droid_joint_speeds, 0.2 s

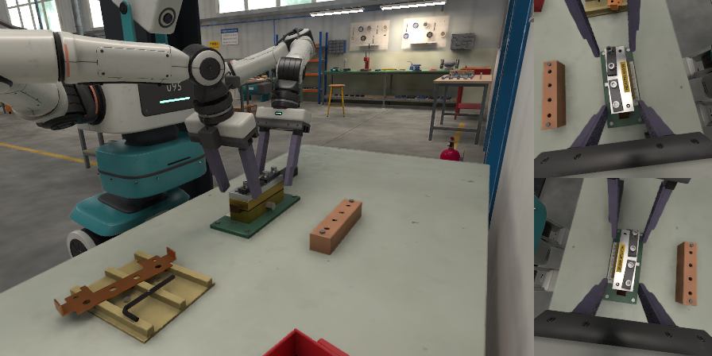R joints 113 44 -105 113 -66 68 -27, 404 -89 885, -1 33 -94, 100 2 0, 70. L joints 116 36 -112 114 -65 57 -21, 401 48 864, 0 -35 -94, -100 -2 0, 70. Torso joints 237. Base. Camera 819 -623 1137, -52 79 -33, 84 54 -3

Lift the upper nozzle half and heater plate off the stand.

[-0.16, 0.00, -0.09, 0.05, -0.20, -0.17, 0.03, 0.45, -0.02, -0.01, -0.01, 0.00, -0.02, -0.02, 0.01, 0.45, 0.000, 0.000, 0.000, 0.00]
